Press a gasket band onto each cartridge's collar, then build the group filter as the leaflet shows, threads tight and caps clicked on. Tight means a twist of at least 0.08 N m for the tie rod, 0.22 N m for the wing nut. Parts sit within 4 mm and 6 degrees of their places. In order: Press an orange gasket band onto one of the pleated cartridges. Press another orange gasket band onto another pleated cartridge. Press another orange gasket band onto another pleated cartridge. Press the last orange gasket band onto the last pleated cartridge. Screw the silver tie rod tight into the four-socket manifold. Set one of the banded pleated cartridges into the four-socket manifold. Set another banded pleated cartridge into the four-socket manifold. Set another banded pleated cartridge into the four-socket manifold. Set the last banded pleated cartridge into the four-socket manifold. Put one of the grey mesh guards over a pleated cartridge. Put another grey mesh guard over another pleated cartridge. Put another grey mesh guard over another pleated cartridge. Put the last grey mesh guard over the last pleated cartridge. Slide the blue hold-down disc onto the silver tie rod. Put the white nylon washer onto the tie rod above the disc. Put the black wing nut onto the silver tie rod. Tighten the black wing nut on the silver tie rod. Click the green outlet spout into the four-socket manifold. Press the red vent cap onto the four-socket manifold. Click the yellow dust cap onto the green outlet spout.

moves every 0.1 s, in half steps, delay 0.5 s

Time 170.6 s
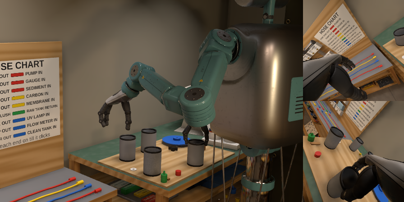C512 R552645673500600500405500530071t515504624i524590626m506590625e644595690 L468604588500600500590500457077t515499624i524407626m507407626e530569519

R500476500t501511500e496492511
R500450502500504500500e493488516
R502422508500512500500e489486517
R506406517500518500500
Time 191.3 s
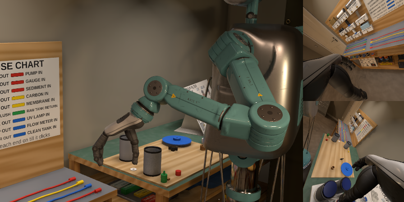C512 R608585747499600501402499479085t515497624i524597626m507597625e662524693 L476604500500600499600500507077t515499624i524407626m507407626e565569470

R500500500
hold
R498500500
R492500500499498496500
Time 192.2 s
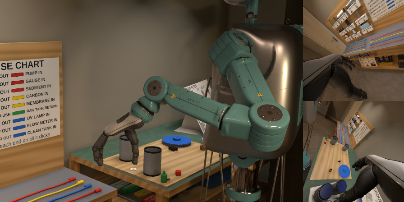C512 R608574747499600501402499479085t515497624i524597626m507597625e662522693 L476604500500600499600500507077t515499624i524407626m507407626e565569470

R440508487504490479500e462486531
R431512482504488479500e456494534
R425518477504488481500e453504537
R420526472504488483500e449512538
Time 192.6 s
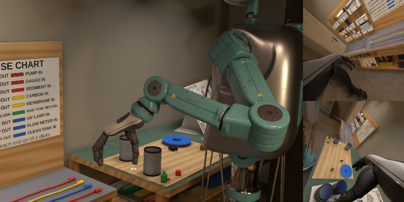C512 R602574747507600502404507474085t515497624i524597626m507597625e659521696 L476604500500600499600500507077t515499624i524407626m507407626e565569470

R417534465504488483500e447518536
R416540455505490485500e446528534
R417544449506492489500e449538530
R420548442e452548525
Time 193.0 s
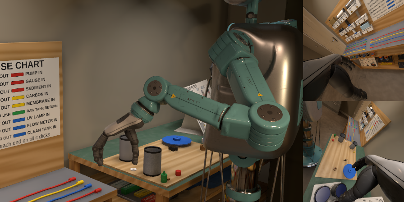C512 R590576744522597505408522467085t515497624i524597626m507597625e651519702 L476604500500600499600500508077t515499624i524407626m507407626e565569470

R423550437502500500500
R430550433501504504500e464564514 Le502500500
R438548432499508506500e473570506
R446550432498516511500e485580497
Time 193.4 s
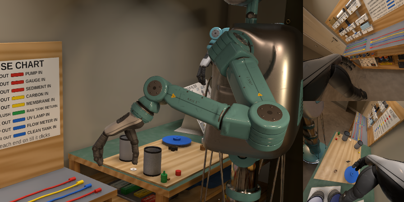C512 R573583736533594510415534461085t515497624i524597626m507597625e640523710 L476604500500600499600500508077t515499624i524407626m507407626e565569470

R456542438497524513500e491586488
R468536450495530515500e505582478
R481530461494536518500e518578469
R494526473494540518500e529572463
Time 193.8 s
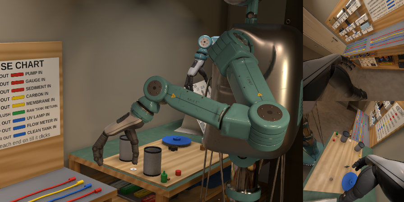C512 R558593724534593511415536462085t515497624i524597626m507597625e631534715 L476604500500600499600500507077t515499624i524407626m507407626e565569470

R505520487495546515500e538566457
R518518498497552513500e544560449
R531514512497554513500e549552444
R544510521498554511500e555540441
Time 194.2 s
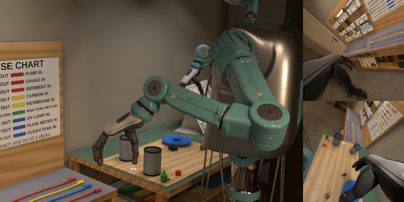C512 R549601712528596505407528475085t515497624i524597626m507597625e629551713 L476604500500600499600500507077t515499624i524407626m507407626e565569470

R553506529502554508500e555530441
R561504534504554507500e555516443
R565502535505552505500e553512443
R569496536507548503500e550504446
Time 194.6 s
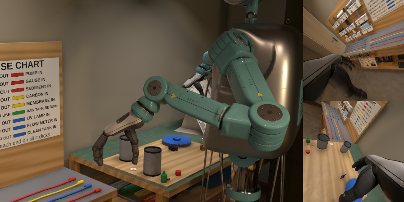C512 R550606709514599493402515511085t515497624i524597626m507597625e636566704 L476604500500600500600500507077t515499624i524407626m507407626e565569470

R571494534509544502500e544498449
R568492530508538500500e542492456
R561490526508534500500e535490464
R552490521508528498500e528490469
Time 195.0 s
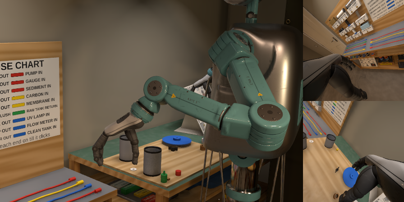C512 R562608715504599490413508548085t515497624i524597626m507597625e648572691 L476604500500600500600500507077t515499624i524407626m507407626e565569470

R543492517508522498500e521492475
R531492512506516499500e515492482
R518496508504510499500
R509498502
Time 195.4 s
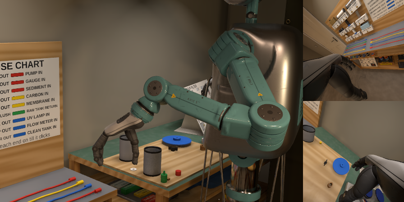C512 R576606722500600495432504573085t515497624i524597626m507597625e658572680 L476604500500600500600500507077t515499624i524407626m507407626e565569470

R502500502
hold
hold
hold
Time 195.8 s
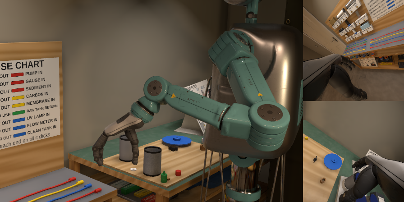C512 R584604725500600499443500582085t515497624i524597626m507597625e662571675 L476604500500600499600500507077t515499624i524407626m507407626e565569470

R475504489500494500500t500499500i500501500m500502500
R449510481500488500500
R420516470500482500500t500499500i500501500
R402520464500478500500
R393520460500476500500
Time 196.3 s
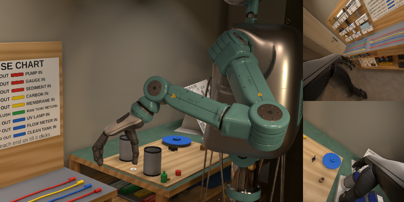C512 R585604726500600500444500583085t515497624i524597626m507597625e663571674 L476604500500600499600500507077t515499624i524407626m507407626e565569470

R393520460500474500500
R394522458500474502500
R396522453498476502500
R398522447498476502500
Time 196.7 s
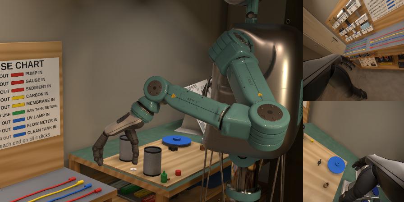C512 R572607721500600500436500577087t515496624i524598626m507598626e659571680 L476604500500600499600500507077t515499624i524407626m507407626e565569470

R403522441498476500500
R409524430500474500500
R413522423500474502500
R422522415498476502500
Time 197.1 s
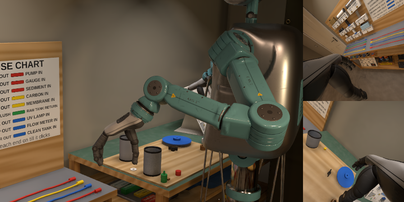C512 R553611714501600501425500566088t515495624i524598626m507598625e644571695 L476604500500600499600500508077t515499624i524407626m507407626e565569470

R429522409498478502500
R438522403500478502500
R445522399500478502500
R455522395498478500500
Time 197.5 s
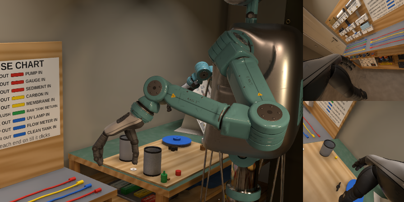C512 R531616699501600501413501550088t515495624i524598626m507598625e625579699 L476604500500600499600500508077t515499624i524407626m507407626e565569470

R460522394498478500500
R462522394500478500500
R462522394500478500500
R466526399500478500500
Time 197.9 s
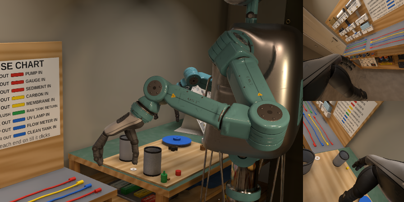C512 R516621680500600501406500535088t515495624i524598626m507598625e609589692 L476604500500600499600500507077t515499624i524407626m507407626e565569470

R471532412498480502500
R479542443498484502500
R490548472498488500500
R498534490500492500500
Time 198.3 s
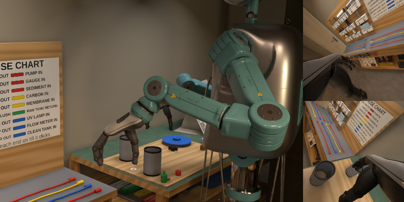C512 R508625658501600500402501520088t515495624i524598626m507598625e598596682 L476604500500600499600500507077t515499624i524407626m507407626e565569470

hold
hold
hold
hold
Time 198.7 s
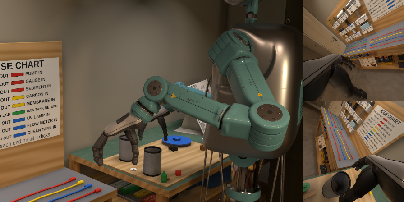C512 R502633643500600500400500507088t515495624i524598626m507598625e590599674 L476604500500600499600500507077t515499624i524407626m507407626e565569470

R500518502
R500536502
R500544502
R500538500
R500524500
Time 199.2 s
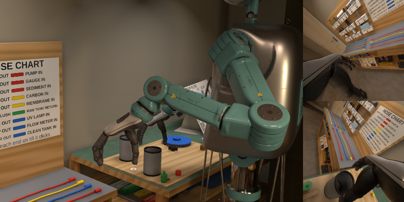C512 R502636642500600500400500504088t515495624i524598626m507598625e591600673 L476604500500600499600500507077t515499624i524407626m507407626e565569470

hold
hold
Rt500503500i500498500m500498500
Rt500508500i500492500m500492500
